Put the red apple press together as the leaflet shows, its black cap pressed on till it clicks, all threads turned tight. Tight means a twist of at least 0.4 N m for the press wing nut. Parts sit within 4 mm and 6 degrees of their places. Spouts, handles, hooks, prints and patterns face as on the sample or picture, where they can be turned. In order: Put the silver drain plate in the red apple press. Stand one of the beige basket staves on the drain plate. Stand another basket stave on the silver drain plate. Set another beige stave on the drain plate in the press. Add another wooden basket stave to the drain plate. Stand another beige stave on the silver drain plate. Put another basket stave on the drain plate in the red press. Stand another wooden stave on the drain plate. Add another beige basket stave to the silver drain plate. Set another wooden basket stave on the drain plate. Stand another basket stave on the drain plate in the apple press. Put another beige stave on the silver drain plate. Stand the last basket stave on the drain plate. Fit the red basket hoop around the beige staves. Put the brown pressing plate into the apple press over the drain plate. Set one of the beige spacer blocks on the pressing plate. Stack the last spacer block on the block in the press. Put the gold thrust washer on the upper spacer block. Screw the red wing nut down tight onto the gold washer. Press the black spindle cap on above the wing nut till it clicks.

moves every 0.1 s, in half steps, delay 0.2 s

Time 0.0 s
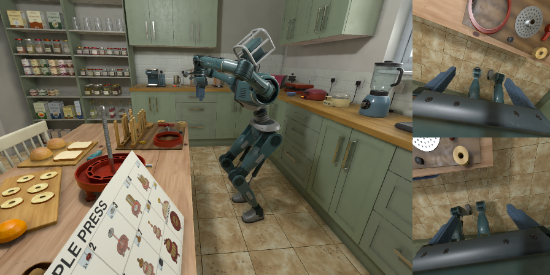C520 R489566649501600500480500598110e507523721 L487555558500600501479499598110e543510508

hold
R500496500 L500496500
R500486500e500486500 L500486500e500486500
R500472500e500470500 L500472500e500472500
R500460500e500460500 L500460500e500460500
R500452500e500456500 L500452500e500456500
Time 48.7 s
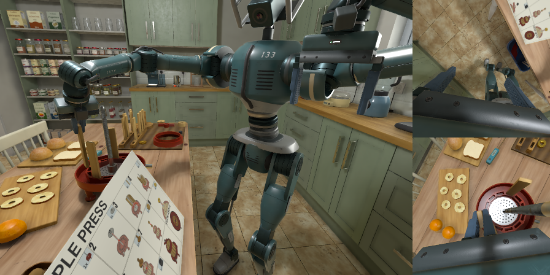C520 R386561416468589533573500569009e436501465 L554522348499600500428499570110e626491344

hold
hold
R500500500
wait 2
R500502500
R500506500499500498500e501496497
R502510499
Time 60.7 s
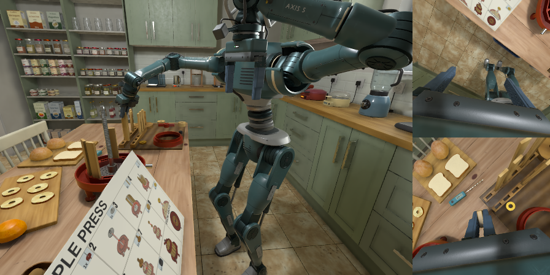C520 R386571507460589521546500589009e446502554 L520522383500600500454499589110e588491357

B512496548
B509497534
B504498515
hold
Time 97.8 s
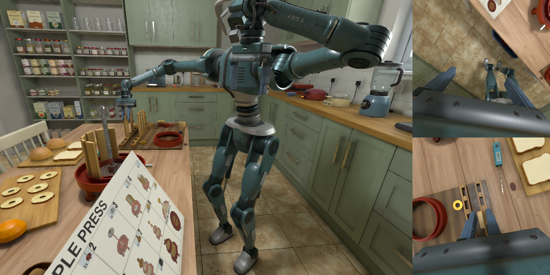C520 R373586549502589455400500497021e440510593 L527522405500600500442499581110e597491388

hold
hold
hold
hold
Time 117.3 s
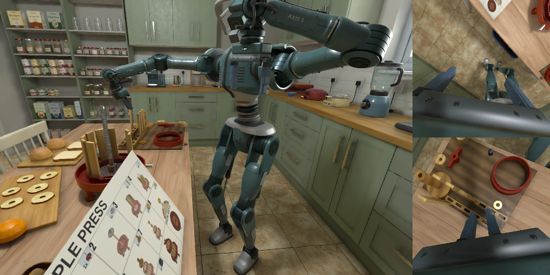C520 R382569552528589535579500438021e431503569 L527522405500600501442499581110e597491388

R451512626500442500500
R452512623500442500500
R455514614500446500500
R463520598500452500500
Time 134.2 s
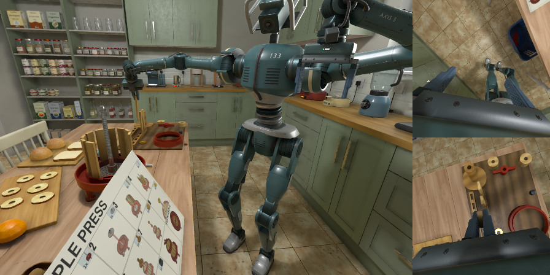C520 R389551568498589545600500505009e460500571 L575522392500600500428499569110e647491388

R516448393503456501500
R521472374502448499500
R522480367499444498500
R522484367499444498500
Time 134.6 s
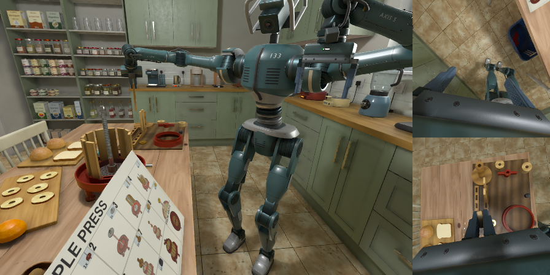C520 R392537548485589544594500533009e459497570 L575522392500600500428499569110e647491388

R522484367499446498500e489474465
R522482364499444498500
R522480367500446500500
R522482367500446500500
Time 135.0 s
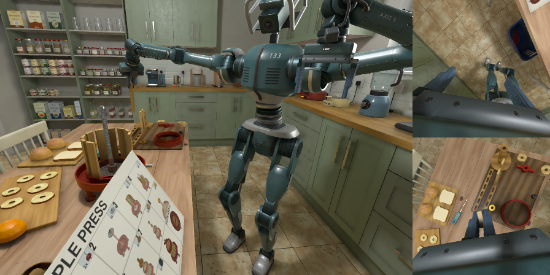C520 R396533519469589534573500568009e457492562 L575522392500600500428499569110e647491388

R523482369500446500500
R525482365499444498500
R526482367499444498500
R523482366500444500500
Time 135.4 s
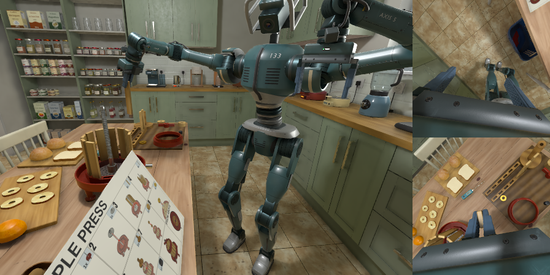C520 R402529491458589519540499592009e454488549 L575522392500600500428499569110e647491388

R524482368500446500500
R526480367498446501500e502480425
R526482367498446501500
R527482364500444500500
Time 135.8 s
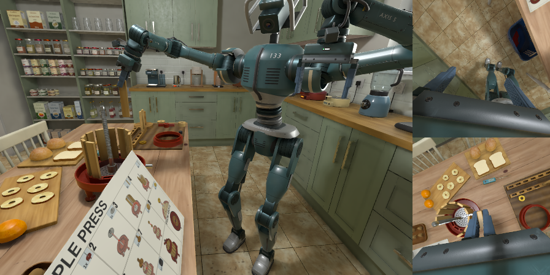C520 R407525462455589500500500600009e453484533 L575522392500600500428499569110e647491388

R528486366500444500500
R529494367499446503500
R527512375499448503500
R522554399500458500500
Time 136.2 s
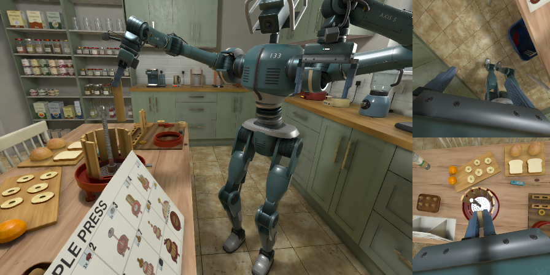C520 R413523433458589482460500592009e456484515 L575522392500600500428499569110e647491388

R515596426500470500500
R512620445500476500500
R509622456500478500500
R499612475498484501500
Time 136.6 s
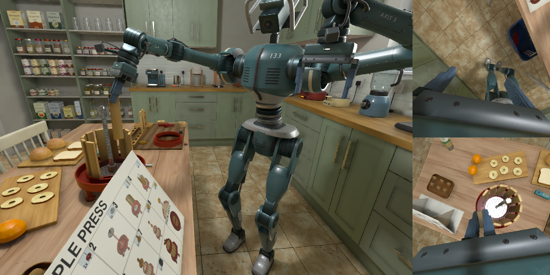C520 R417540414464589472438500578009e459493502 L575522392500600500428499569110e647491388

R490592494498490501500
R484560509
R488532512
R493512509
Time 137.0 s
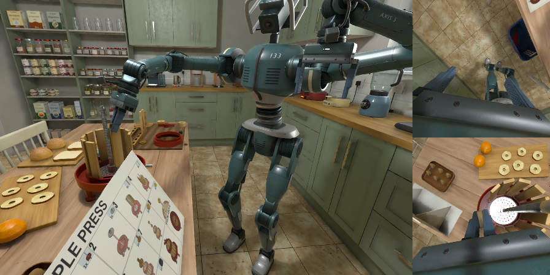C520 R416560412466589468431500573009e459504500 L575522392500600500428499569110e647491388

R499504503
hold
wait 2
R500502500
R500506500
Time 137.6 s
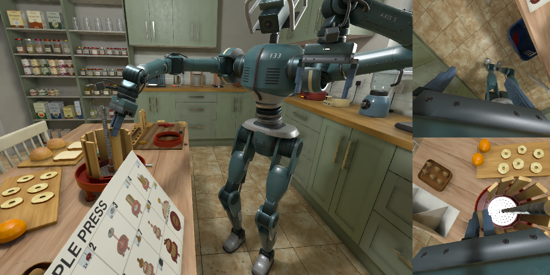C520 R415561413466589469431500573009e458504501 L575522392499600500428499569110e647491388

R498510501501500497500
R498512501
R500512500
R500510500
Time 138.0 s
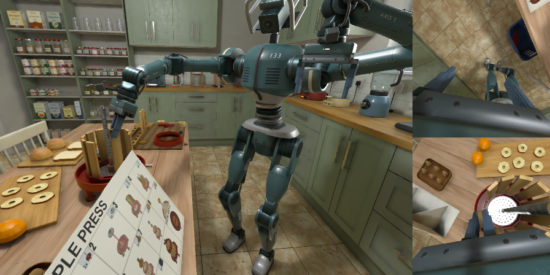C520 R415563413467589469432500573009e458505500 L575522392500600500428499569110e647491388

R498510501
R498512501
R500512500
R500512500
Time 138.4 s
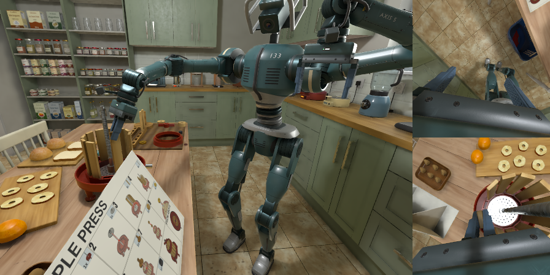C520 R415566413467589469431500573009e458507500 L575522392499600500428499569110e647491388

R500512500
R500512500
R500510500
R501510502
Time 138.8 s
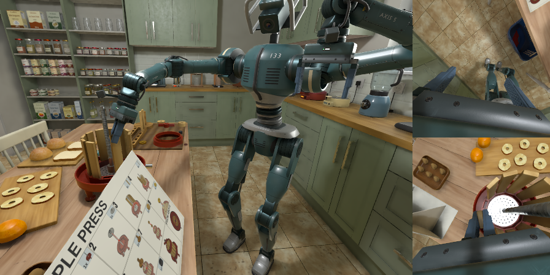C520 R415568413467589469431500573009e459508500 L575522392499600500428499569110e647491388

R501510502
R500512500
R500512500
R500512500
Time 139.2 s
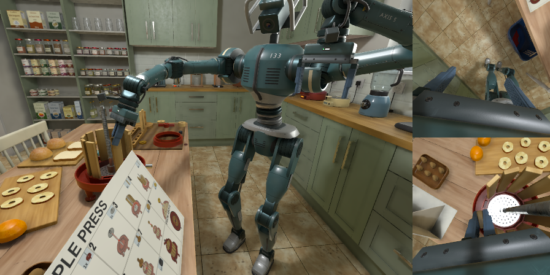C520 R415571413467589469431500573009e459509500 L575522392499600500428499569110e647491388

R500510500
R500510500
R500508500
hold
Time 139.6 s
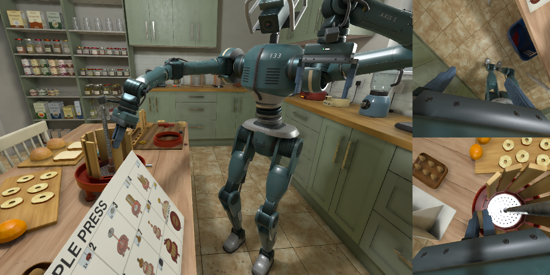C520 R415573413467589469431500573009e459510499 L575522392499600500428499569110e647491388

hold
R500504500500500500512
hold
hold
R500498500
